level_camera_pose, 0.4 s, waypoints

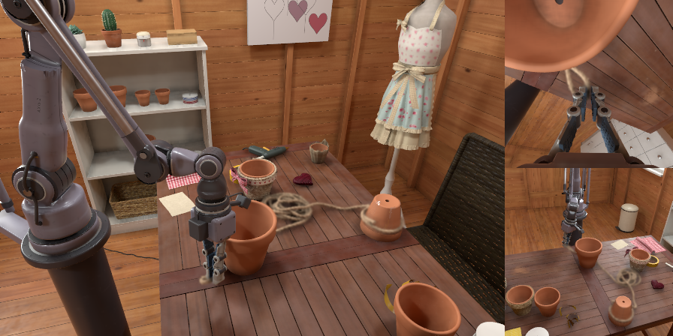R -77 530 470, -1 98 -17, 75 -11 -65, 7. Camera 638, 0 51 86, 100 0 0
R481632368499598483575489435007

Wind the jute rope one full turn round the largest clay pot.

R503625358498594466576479438000
